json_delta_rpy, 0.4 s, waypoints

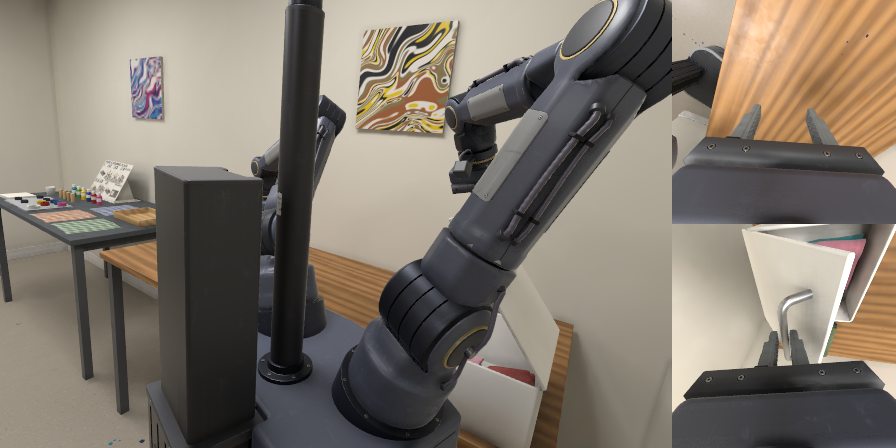R 385 -85 415, 39 -13 -91, -27 93 -25, 16. L 250 583 222, 6 -6 -100, 77 64 0, 65. Base. Camera -318 -450 550, 62 75 -23, 78 -62 8

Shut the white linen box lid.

{"right": {"position": {"x": -12.5, "y": 41.4, "z": -30.7}, "rotation": {"roll": -5.5, "pitch": -0.7, "yaw": -0.4}, "grip": 0.14}, "left": {"position": {"x": -0.3, "y": -0.5, "z": 0.3}, "rotation": {"roll": -0.1, "pitch": 0.3, "yaw": -0.7}}, "base": {"forward": 0.0, "left": 0.2, "turn_left": 0.0}}
